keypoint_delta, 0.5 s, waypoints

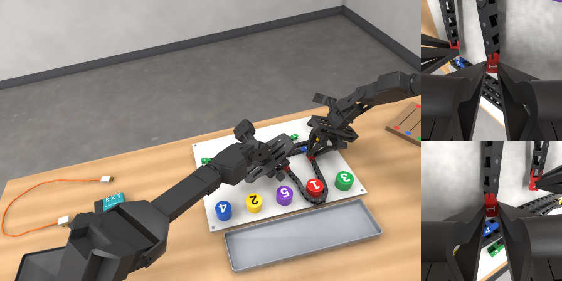R 197 614 497, -55 83 -10, -81 -56 -19, 12. L 115 609 462, 52 76 38, -76 62 -20, 12. Camera 635, -10 72 68, 99 13 0

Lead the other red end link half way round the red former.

R485506505495497499502502500 L510504515503498501496504499
